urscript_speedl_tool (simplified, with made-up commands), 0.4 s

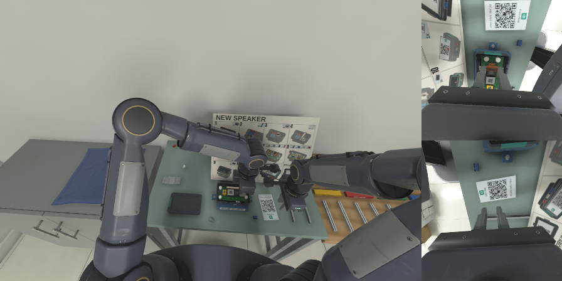R 264 623 255, 0 100 0, 3 0 100, 21. L 121 609 306, 0 100 0, -6 0 -100, 25. Base. Camera 695, 0 73 68, 100 0 0

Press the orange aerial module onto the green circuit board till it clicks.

right: speedl(in_tool([0.000, 0.000, 0.000, 0.00, 0.00, 0.00]), a=5)
right: rq_move(207)
left: speedl(in_tool([0.000, 0.001, 0.034, 0.00, 0.00, 0.00]), a=5)
left: rq_move(221)
set_base([0.000, 0.000, 0.000])
